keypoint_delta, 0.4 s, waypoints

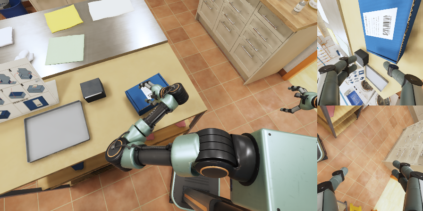R 718 741 373, -4 86 51, 35 -46 81, 103, tips 0 -61 146, 12 60 147, -12 59 147. L -60 717 390, -64 67 37, 29 66 -70, 60, tips 0 39 146, 12 -38 147, -12 -38 147. Base. Camera 1780, 2 91 41, 100 -2 0

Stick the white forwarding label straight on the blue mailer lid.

R501500499498502497501498505i500500500m500500500 L505501486481489505489474506t500500500i500499500m500499499 B500500500
